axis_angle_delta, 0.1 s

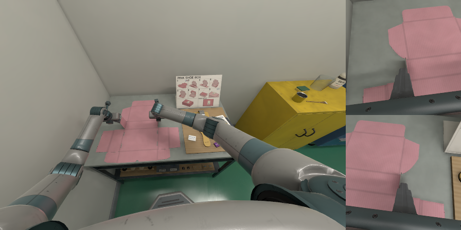R 721 20 83, 42 2 -91, -8 -100 -6, 0. L 745 338 83, 41 -9 -91, -8 -100 7, 0. Base. Head -8 50. Camera 135 -8 834, 63 -9 -77, -14 -99 0

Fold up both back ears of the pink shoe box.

right position: 0.2 4.0 -1.2; rotation: 0.99 -0.14 0.00 7.0; gripper: 0.0
left position: -0.4 -4.1 -1.3; rotation: -1.00 0.07 0.00 6.9; gripper: 0.0
base: 0.0 0.0 0.0
